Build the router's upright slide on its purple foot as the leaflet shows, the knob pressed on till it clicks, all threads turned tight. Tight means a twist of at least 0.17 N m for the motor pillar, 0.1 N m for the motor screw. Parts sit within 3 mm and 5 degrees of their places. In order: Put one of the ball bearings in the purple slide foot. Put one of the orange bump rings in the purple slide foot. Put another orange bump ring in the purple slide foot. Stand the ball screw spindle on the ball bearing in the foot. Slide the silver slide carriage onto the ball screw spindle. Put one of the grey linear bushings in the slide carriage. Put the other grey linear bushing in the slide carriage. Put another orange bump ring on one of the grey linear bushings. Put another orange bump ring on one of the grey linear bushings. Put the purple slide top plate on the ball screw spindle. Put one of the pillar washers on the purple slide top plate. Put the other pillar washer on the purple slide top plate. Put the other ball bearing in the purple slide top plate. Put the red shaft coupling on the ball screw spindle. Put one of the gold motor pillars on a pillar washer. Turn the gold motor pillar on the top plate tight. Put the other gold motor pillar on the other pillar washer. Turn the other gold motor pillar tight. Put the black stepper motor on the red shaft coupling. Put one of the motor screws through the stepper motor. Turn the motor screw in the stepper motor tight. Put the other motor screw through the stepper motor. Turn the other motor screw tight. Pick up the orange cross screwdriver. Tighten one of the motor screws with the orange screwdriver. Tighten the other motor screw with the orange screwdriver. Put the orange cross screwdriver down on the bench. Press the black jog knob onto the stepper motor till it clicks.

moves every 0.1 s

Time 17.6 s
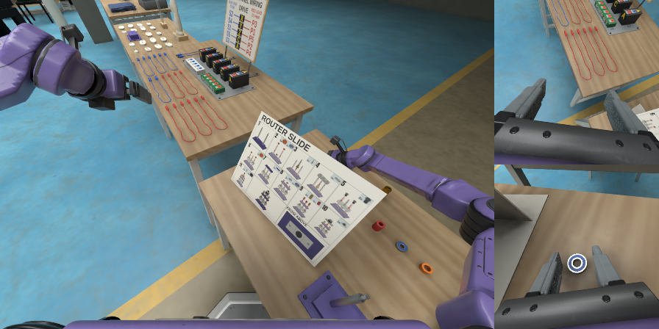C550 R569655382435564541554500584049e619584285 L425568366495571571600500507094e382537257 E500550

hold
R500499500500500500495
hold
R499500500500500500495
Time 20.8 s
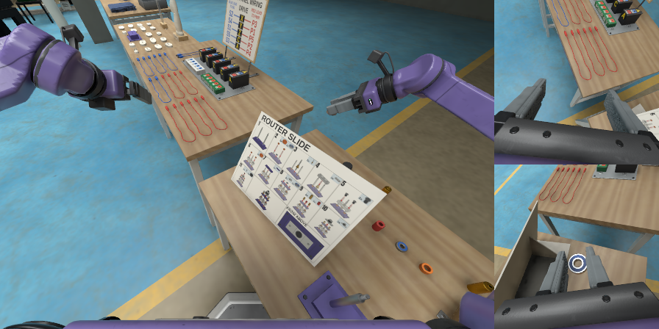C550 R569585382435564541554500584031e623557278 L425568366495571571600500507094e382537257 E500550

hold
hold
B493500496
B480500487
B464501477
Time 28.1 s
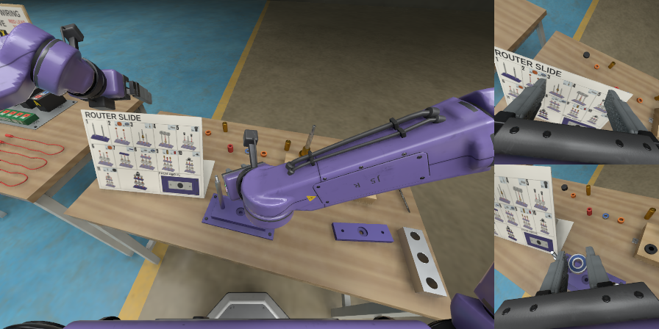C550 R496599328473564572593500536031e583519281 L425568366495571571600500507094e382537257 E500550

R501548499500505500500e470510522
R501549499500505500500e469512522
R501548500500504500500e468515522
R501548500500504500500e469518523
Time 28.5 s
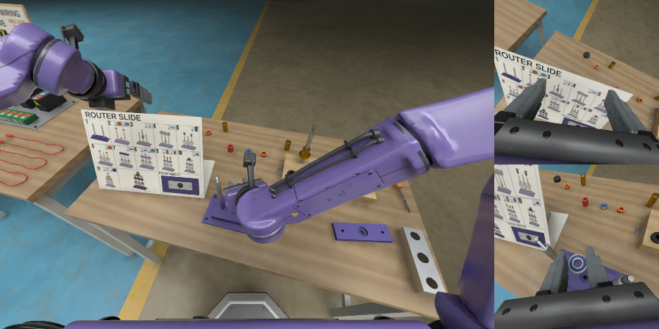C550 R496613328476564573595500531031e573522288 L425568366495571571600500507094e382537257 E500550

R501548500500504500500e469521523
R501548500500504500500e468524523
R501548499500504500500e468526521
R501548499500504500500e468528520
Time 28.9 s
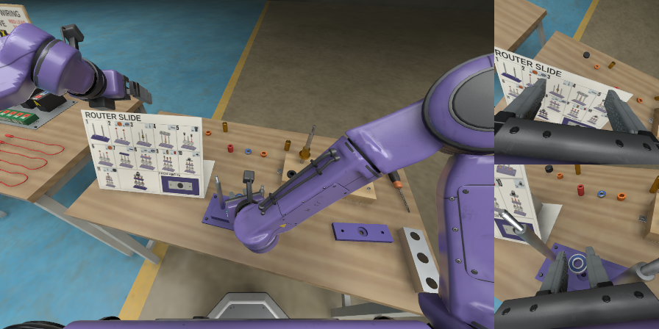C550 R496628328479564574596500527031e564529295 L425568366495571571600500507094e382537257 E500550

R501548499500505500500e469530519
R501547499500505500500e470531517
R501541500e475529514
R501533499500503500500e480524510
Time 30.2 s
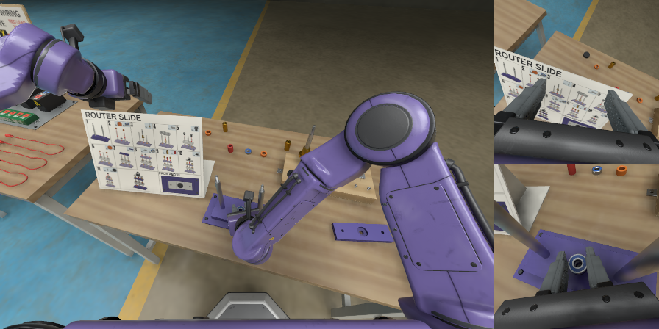C550 R497647328483564575598501521031e552543302 L425568366495571571600500507094e382537257 E500550

R500506500
R500505500
hold
R500502500
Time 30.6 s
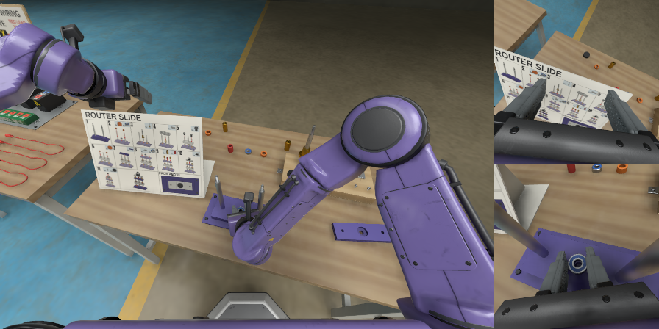C550 R497649328483564575598501521031e551544303 L425568366495571571600500507094e382537257 E500550

hold
hold
R500502500500500500514
hold
hold
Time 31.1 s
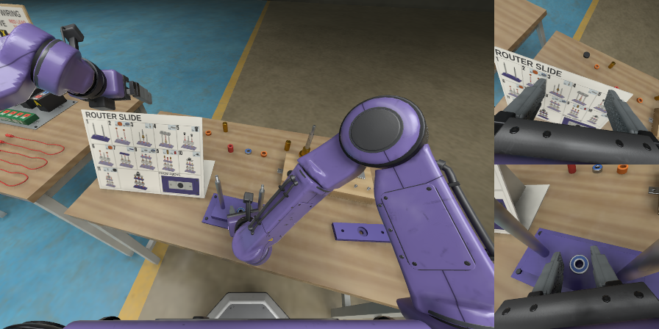C550 R497649328483564575598500521044e551544303 L425568366495571571600500507094e382537257 E500550

hold
R502499497
R503494492
R505485486499501500508
R504472484500502500500
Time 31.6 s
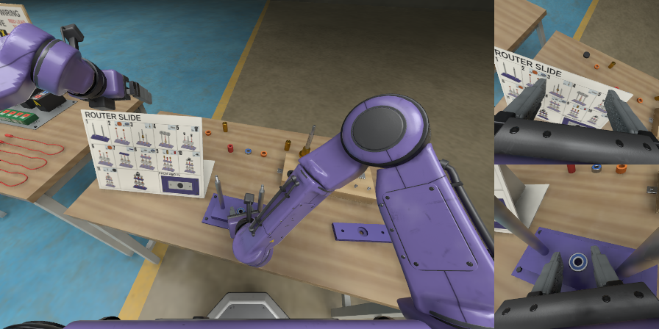C550 R497648327483564575598500521046e551543302 L425568366495571571600500507094e382537257 E500550

R504458486500504500500e514469486
R503444491500506500500e522462481
R503434496500508500500e528458476
R503427499500509500500e533458472
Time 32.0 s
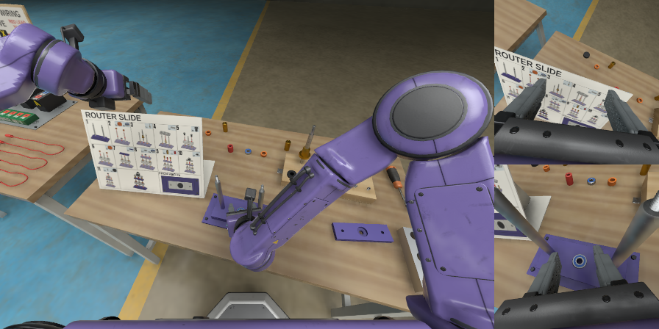C550 R498633323487564576599501516052e557533298 L425568366495571571600500507094e382537257 E500550

R502423500500509500500e534461470
R502422500500510500500e534464469
R506422502500510500500e535469469
R513425505500511500500e536474468
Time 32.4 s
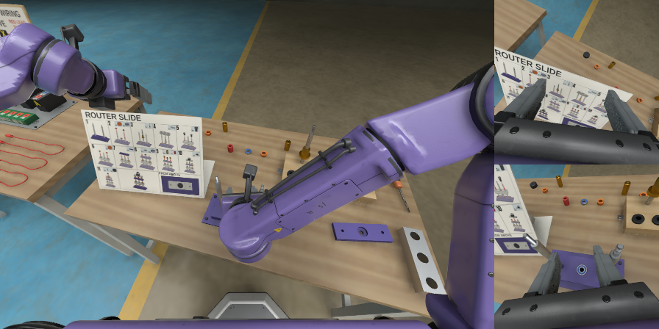C550 R499610323494564577600501507052e567522289 L425568366495571571600500507094e382537257 E500550

R526436512500512500500
R540451519500513500500
R554470526500513500500
R563488531500512500500
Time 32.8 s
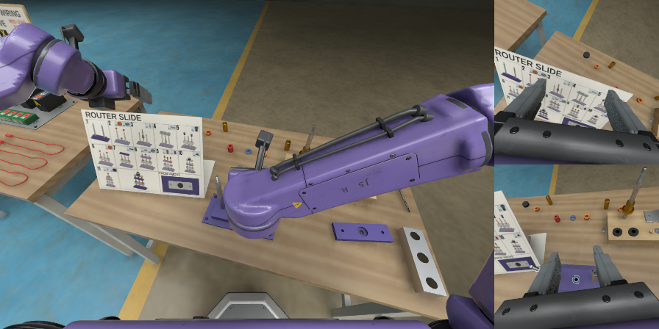C550 R509594328504564577600501494052e580517281 L425568366495571571600500507094e382537257 E500550

R569501533500511500500
R571509534500511500500
R572511534500511499500
R572512534500511499500e541515487
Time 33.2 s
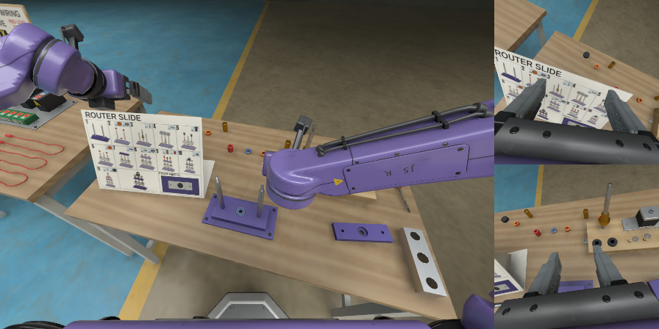C550 R529594338512564576599501483052e595521277 L425568366495571571600500507094e382537257 E500550

R572512534500511499500e539516486
R572512534500511500500e537517485
R572513534500511500500
R572513534500511500500
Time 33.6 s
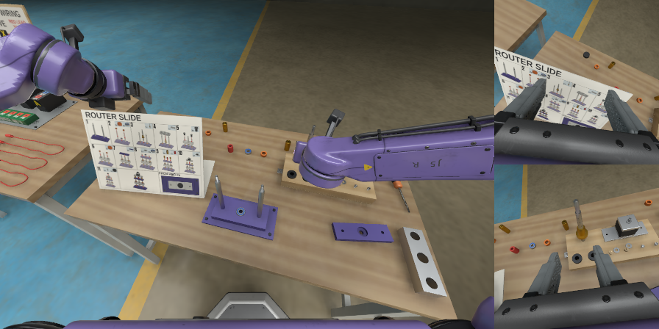C550 R550598348520565573596501472052e607526273 L425568366495571571600500507094e382537257 E500550

R572515534500510499500
R571517533500510499500
R570521533500510499500
R569524533501511499500
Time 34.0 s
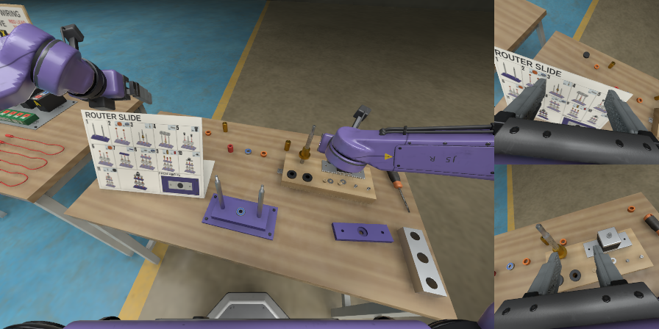C550 R569602357527565571593501464052e615533270 L425568366495571571600500507094e382537257 E500550

R569528532501511499500
R568531532501511499500
R567533531500511499500
R566535531500511500500
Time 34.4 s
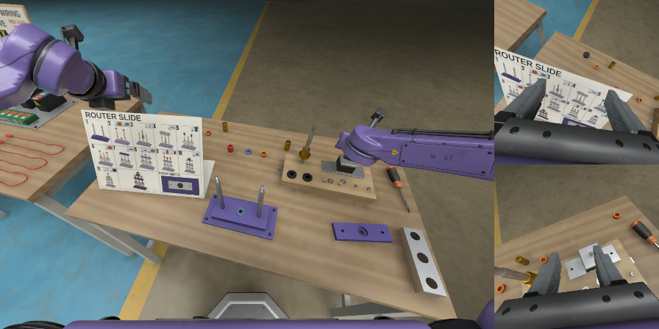C550 R591611367536564567588500453052e619540271 L425568366495571571600500507094e382537257 E500550

R565536530500510500500
R565537530500510500500
R565536530500510499500
R565536530501510499500
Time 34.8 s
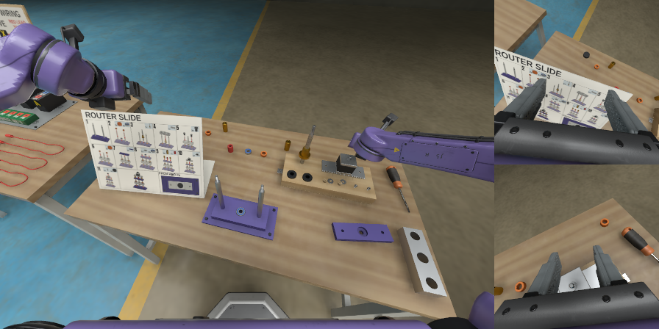C550 R608621375542565563583500445052e620547276 L425568366495571571600500507094e382537257 E500550

R565536530501510499500
R564536530501510500500
R564536530500510500500
R563536530500510500500
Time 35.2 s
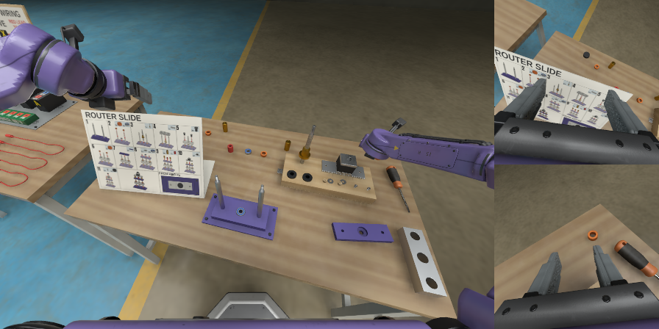C550 R630633385549565558576500435052e618555283 L425568366495571571600500507094e382537257 E500550

R561536529500510499500
R555534526501509499500
R544531522501507499500
R532527516501505500500
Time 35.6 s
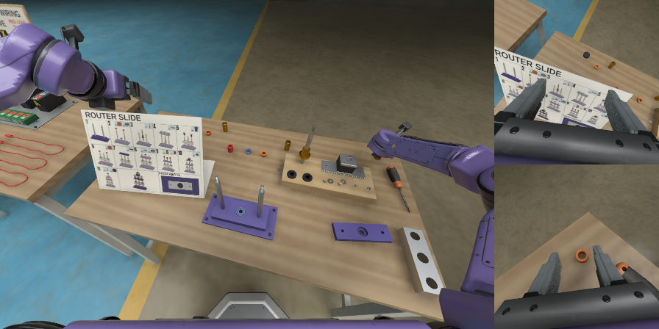C550 R647643393555565552569500428052e613566291 L425568366495571571600500507094e382537257 E500550

R520520510
hold
hold
hold
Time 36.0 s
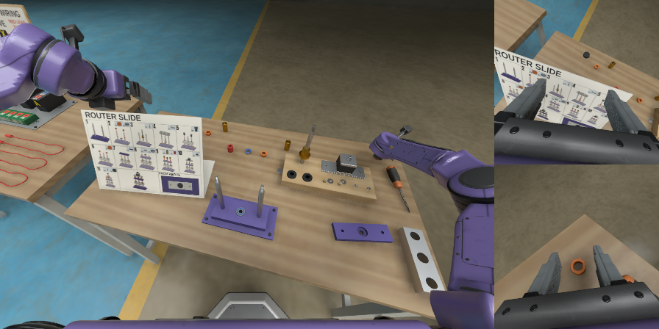C550 R652648396556565551567500426052e610572294 L425568366495571571600500507094e382537257 E500550

hold
hold
R500506501500500499500
R499511502
R499516503
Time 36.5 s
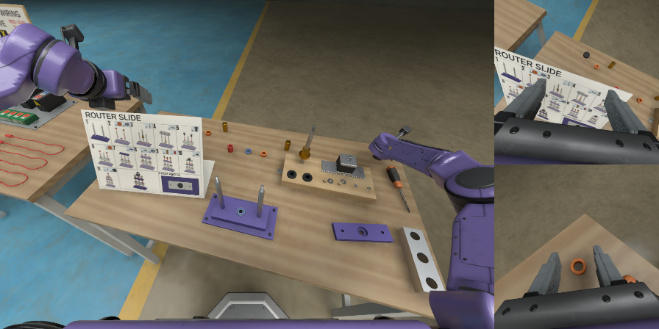C550 R652649396556565551567500426052e609574295 L425568366495571571600500507094e382537257 E500550

R499517503
R499517501
R500515500
R500510500
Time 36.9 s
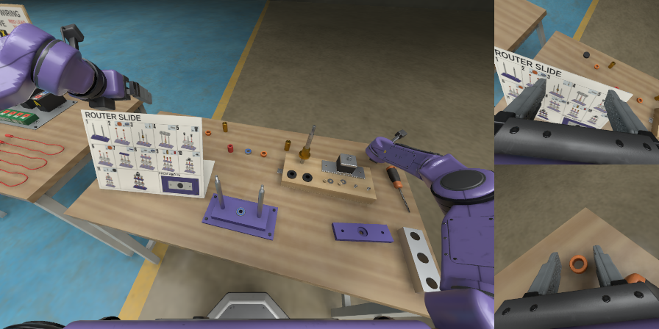C550 R652654397557564551567500426052e607578296 L425568366495571571600500507094e382537257 E500550

R500506500
hold
R500501500501500500495
hold
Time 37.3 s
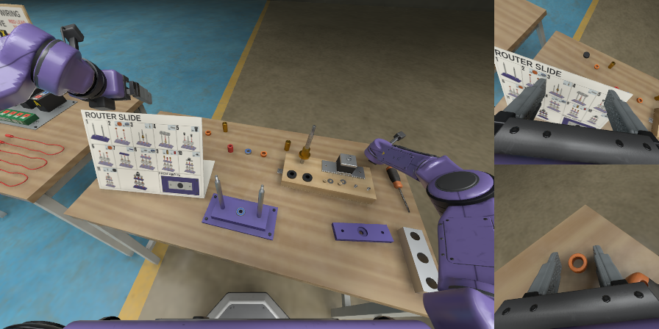C550 R652656397557564551567500426052e607579297 L425568366495571571600500507094e382537257 E500550

hold
R500500500500500500495
hold
R500500500500500500495
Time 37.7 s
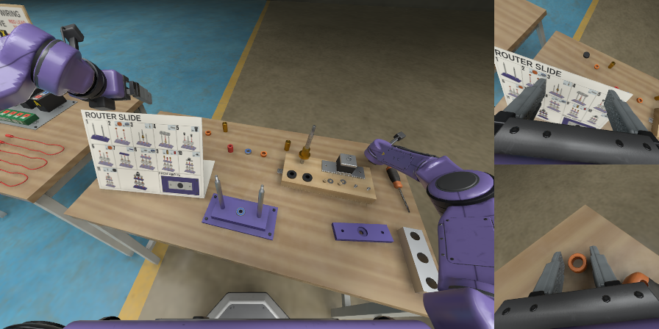C550 R652656397557564552567500426042e607579297 L425568366495571571600500507094e382537257 E500550

hold
R500500500500500500495
hold
R500500500500500500495
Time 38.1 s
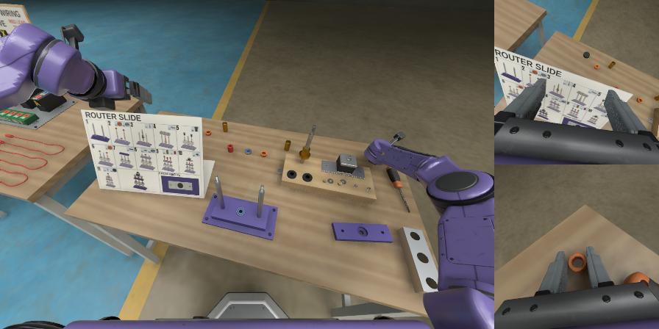C550 R652656397557564552567500426032e607579297 L425568366495571571600500507094e382537257 E500550

hold
R500500500500500500495
hold
R500500500500500500495
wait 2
R500492500
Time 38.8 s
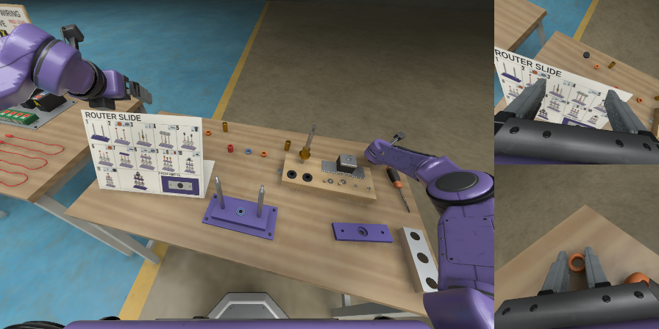C550 R652656397557564552567500426027e607579297 L425568366495571571600500507094e382537257 E500550

R499483500500499500504
R497466499500497500500
R492452497500494500500
R482442494500491500500
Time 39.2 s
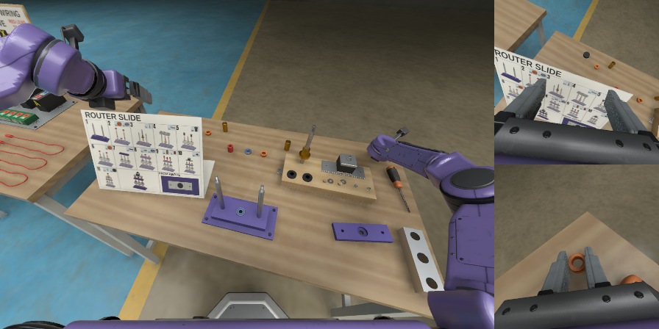C550 R651649396556564553569500427027e610573294 L425568366495571571600500507094e382537257 E500550

R469440489500489500500
R455445484499488500500
R444454480499487500500e518457469
R436462477499487500500
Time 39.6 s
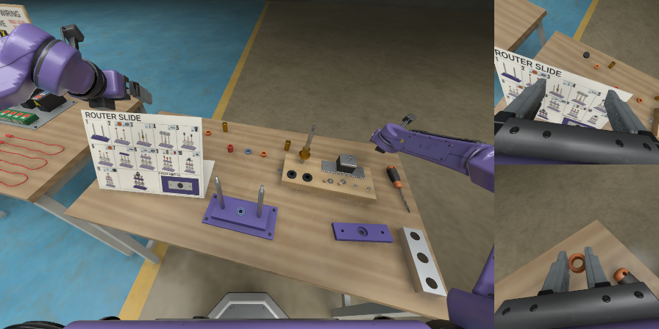C550 R641632393549564559577500436027e617559286 L425568366495571571600500507094e382537257 E500550

R432468475500488500500
R430471474500488500500
R430473473500489500500
R430473474499488500500
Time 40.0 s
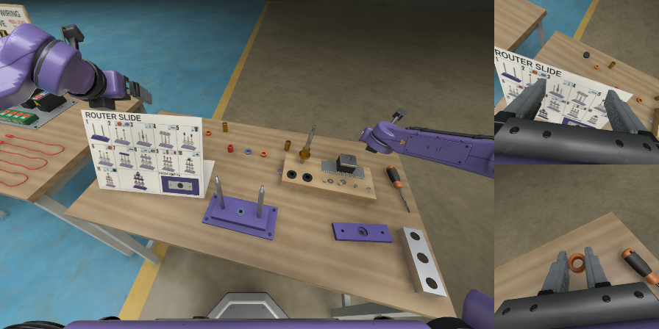C550 R620622386542563565584500446027e620550278 L425568366495571571600500507094e382537257 E500550

R430473473499488500500
R430473474499488500500
R429473473500488501500
R429473473500488501500
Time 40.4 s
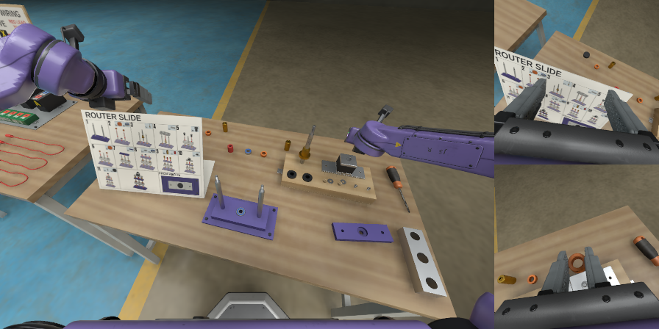C550 R599614378533564569590499457027e620544274 L425568366495571571600500507094e382537257 E500550

R429474473500488500500
R429475473499488500500
R428476473499488500500
R428479473499488500500
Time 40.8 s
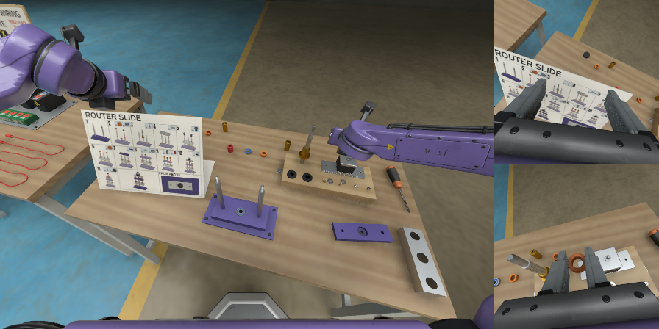C550 R578607370525564573595500468027e617538273 L425568366495571571600500507094e382537257 E500550

R427482472499488500500
R426487472500488500500
R426490471500488500500
R425494471500488500500e467480516
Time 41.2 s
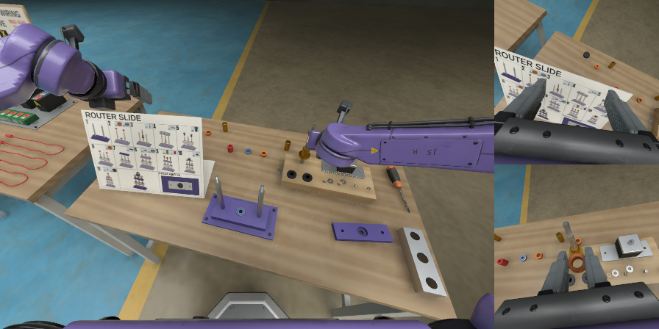C550 R557602362516564575598499480027e610532276 L425568366495571571600500507094e382537257 E500550

R425496471500488500500e464481517
R425497471500488500500e461483518
R425498471499488500500e459486518
R425498471499488501500e458488518
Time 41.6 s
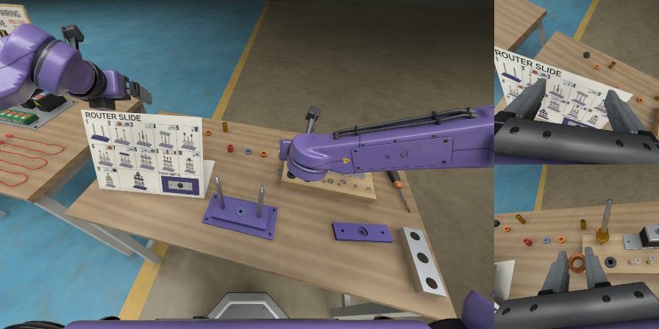C550 R534600353507564577600499492027e599527281 L425568366495571571600500507094e382537257 E500550

R425498471499488501500
R425497470500488501500
R425498470500488500500
R425498470500487500500
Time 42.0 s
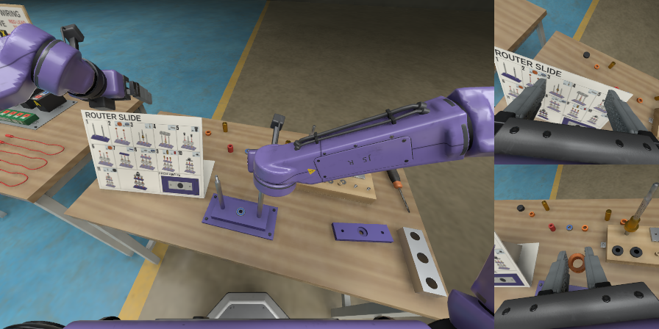C550 R512600345498564577600499504027e585524286 L425568366495571571600500507094e382537257 E500550

R425498471500487500500
R429499472499488501500
R435501474500490501500
R449504479500492501500
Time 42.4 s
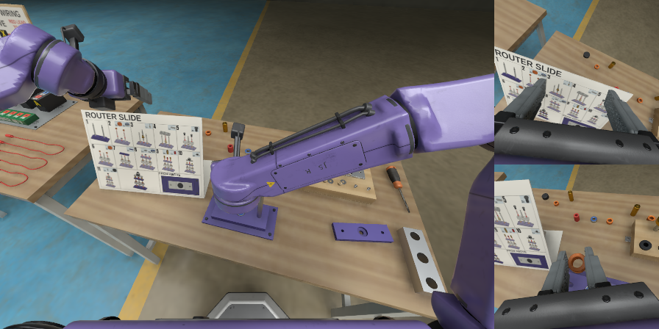C550 R493599337490564576599499515027e570524290 L425568366495571571600500507094e382537257 E500550

R463507485500494501500
R479506491
R489504496
R496501498500499500500
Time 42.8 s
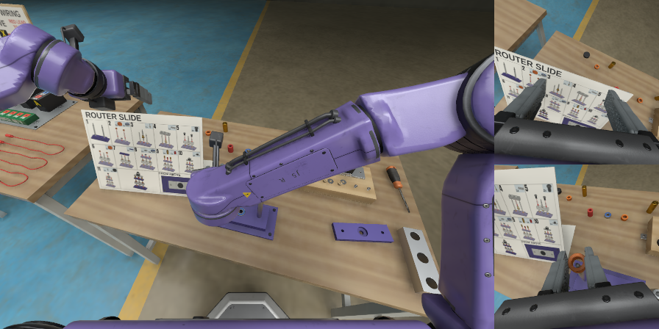C550 R481601332484564575598500521027e563525291 L425568366495571571600500507094e382537257 E500550

R499500500
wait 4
R501500500
hold
hold
R501507500e497500500
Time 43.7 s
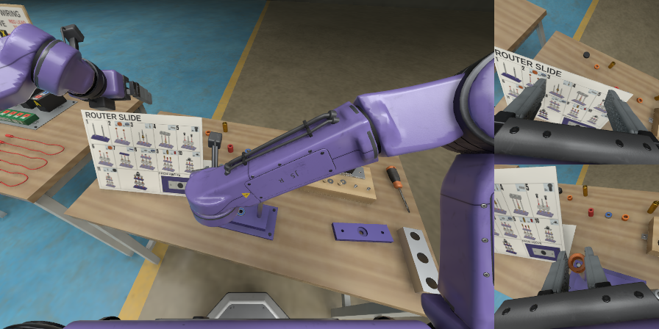C550 R481601332484564575598500521027e563525291 L425568366495571571600500507094e382537257 E500550

R501515500e495503502
R501520499e493505504
R501521499e493507505
R501518499e494506505
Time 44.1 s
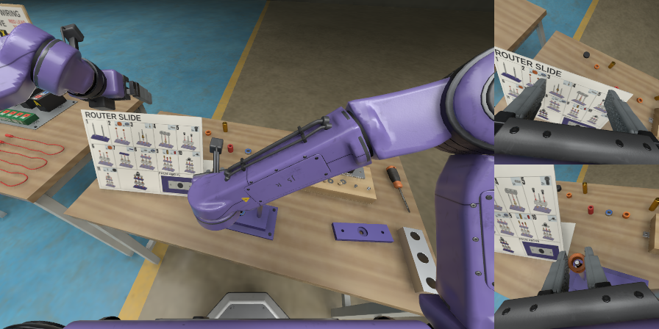C550 R481606332484564575598499521027e561526292 L425568366495571571600500507094e382537257 E500550

R501515500e495505505
R500517500e493506505
R500522500
R500534500
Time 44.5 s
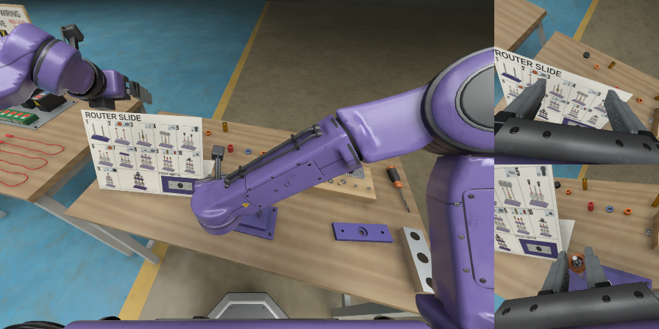C550 R481611332484564575598500521027e559528294 L425568366495571571600500507094e382537257 E500550

R500543500
R501551500
R501554499
R501556499
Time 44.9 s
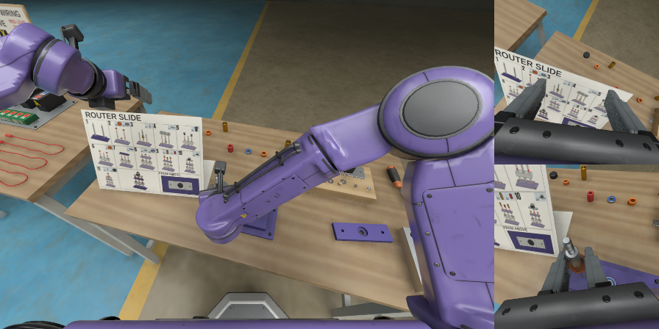C550 R481624332484564575598500521027e553534298 L425568366495571571600500507094e382537257 E500550

R500557499e475531513
R500555500e476532511
R500551499e478531509
R501541499e484526507
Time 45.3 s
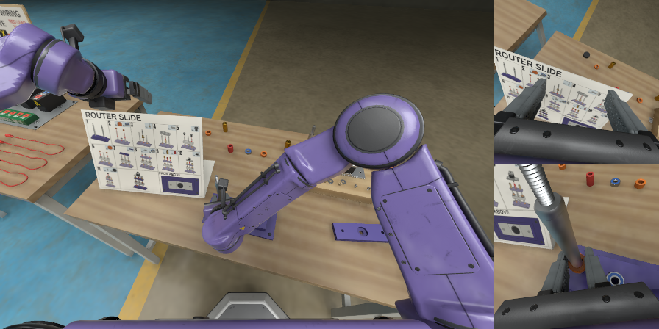C550 R481641332484564575598499521027e546544301 L425568366495571571600500507094e382537257 E500550

R501529499e489519505
R501517499
hold
hold
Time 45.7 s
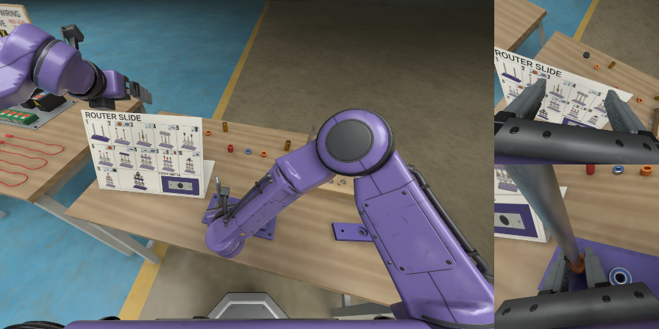C550 R481649332484564575598500521027e543549303 L425568366495571571600500507094e382537257 E500550

hold
hold
R501501500499500500515
hold
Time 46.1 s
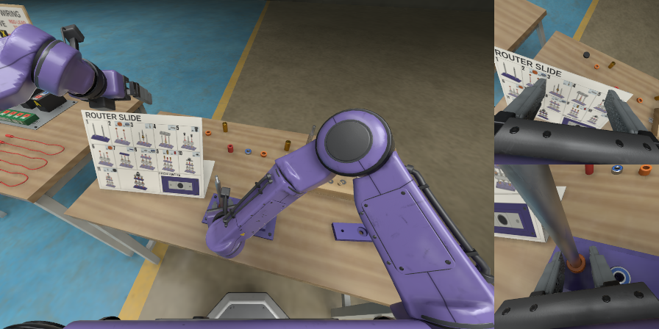C550 R481649332484564575598500521042e543549303 L425568366495571571600500507094e382537257 E500550

hold
R499501501500500500500
R500498498
R501494492
R502485487500500500510
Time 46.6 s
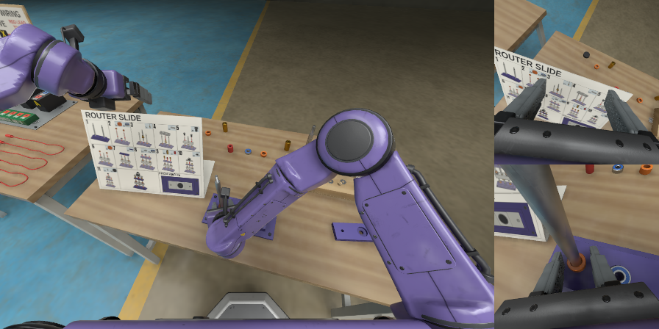C550 R482648332484564575598500521042e543549303 L425568366495571571600500507094e382537257 E500550

R503474484
R503460486
R503447491
R501436496e527459484
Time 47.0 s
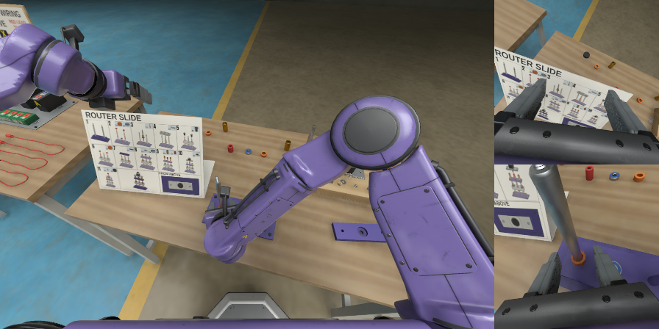C550 R482639327484564575598500521052e547542301 L425568366495571571600500507094e382537257 E500550

R500429499e532458481
R500425500e534459478
R500424500e535463477
R501425502
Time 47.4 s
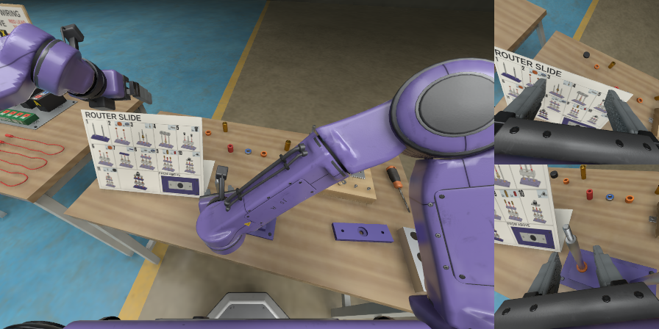C550 R483617327484564575598500521052e557530295 L425568366495571571600500507094e382537257 E500550

R503429506
R508442514
R513460525
R519484537
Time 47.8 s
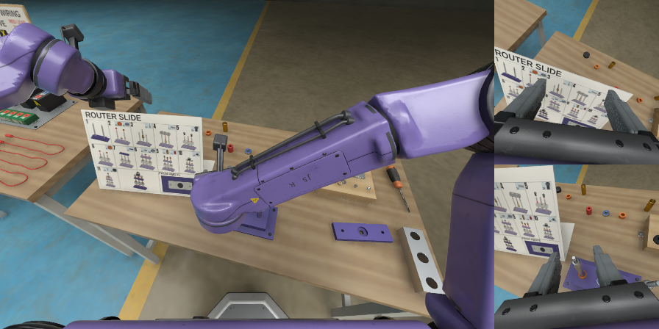C550 R484598330484564575598500521052e567523290 L425568366495571571600500507094e382537257 E500550

R524507547
R527525553
R529535555
R530540556
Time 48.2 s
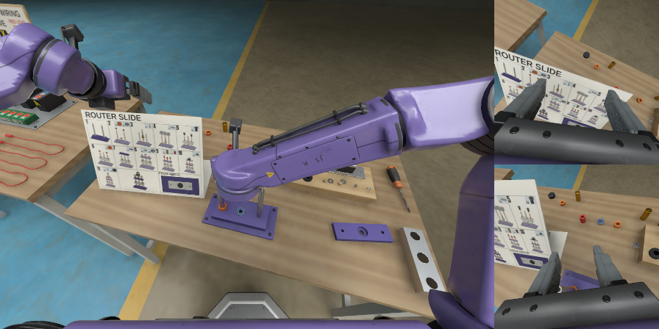C550 R491602344484565575598500521052e574528293 L425568366495571571600500507094e382537257 E500550

R531542556
R531542556e515530518
R531543556e513531517
R531543556
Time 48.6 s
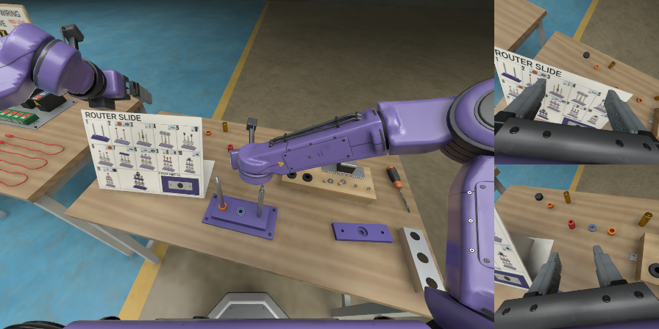C550 R500615361484565575598500521052e579537299 L425568366495571571600500507094e382537257 E500550

R530543556
R530543555
R530543556
R530542555
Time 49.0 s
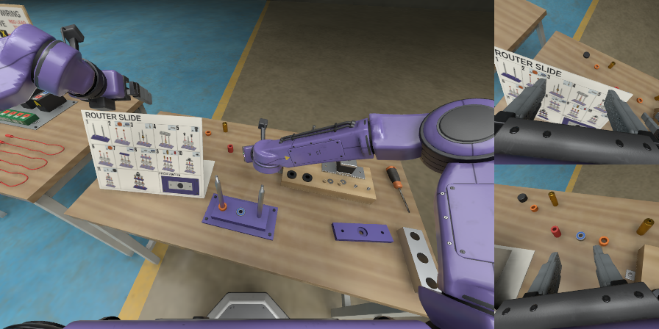C550 R509627378484565575598500521052e581548304 L425568366495571571600500507094e382537257 E500550

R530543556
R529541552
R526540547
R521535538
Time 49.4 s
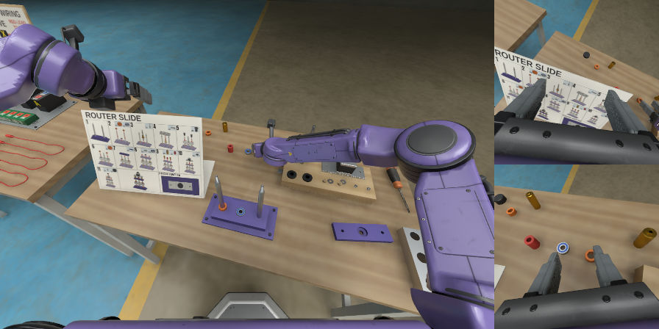C550 R518640394484565575598500521052e581560307 L425568366495571571600500507094e382537257 E500550

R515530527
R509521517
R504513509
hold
